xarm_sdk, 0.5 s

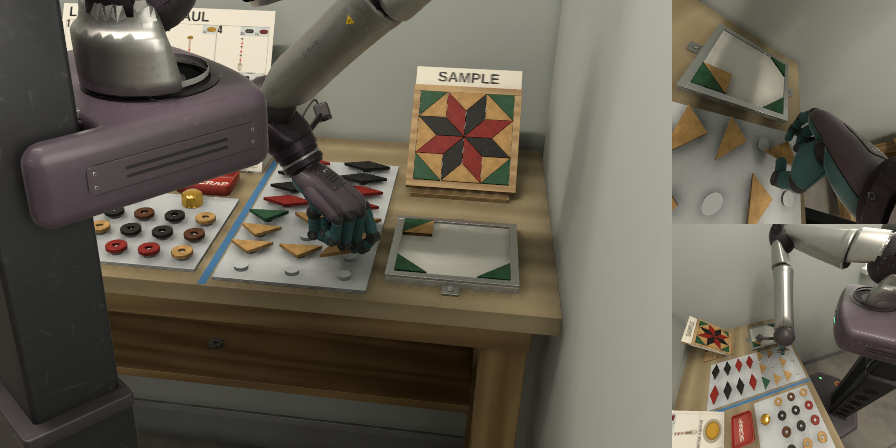R 356 46 27, -1 3 -100, 34 -94 -4, 16, tips 17 24 106, 17 68 108, 6 43 69, -10 41 62, -21 40 56. Base. Camera -315 -735 608, 57 68 -46, 76 -65 0
arm.set_servo_cartesian([356.1, 45.8, 26.7, -177.9, 0.1, 19.8])
arm.set_gripper_position(144)
arm.move_thumb(16.8, 24.3, 106.4)
arm.move_index(17.1, 67.9, 108.1)
arm.move_middle(6.2, 43.3, 69.2)
arm.move_ring(-9.7, 40.9, 61.6)
arm.move_little(-21.0, 39.5, 55.9)
base.move(0.0, 0.0, 0.0)

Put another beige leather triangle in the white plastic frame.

arm.set_servo_cartesian([420.8, -3.2, 27.5, -177.3, 0.1, 61.2])
arm.set_gripper_position(121)
arm.move_thumb(16.6, 25.0, 105.7)
arm.move_index(17.4, 65.1, 107.1)
arm.move_middle(6.2, 43.3, 69.1)
arm.move_ring(-9.8, 41.4, 62.1)
arm.move_little(-20.7, 39.5, 55.9)
base.move(-0.1, 0.0, 0.0)
